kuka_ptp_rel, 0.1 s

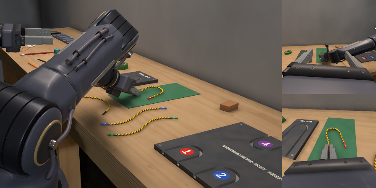R joints -38 89 29 55 64 -53 99, 580 311 877, 81 21 -55, 25 -97 0, 4. L joints 75 -8 -5 144 80 86 23, 303 334 1088, 96 -29 -7, -29 -96 -2, 110. Torso joints 508. Camera -56 -727 1282, 51 80 -32, 84 -54 0

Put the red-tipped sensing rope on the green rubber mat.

R: PTP_REL {A1 -0.02, A2 0.01, A3 -0.14, A4 0.11, A5 -0.32, A6 0.00, A7 0.39}
R: GRIP(22.2)
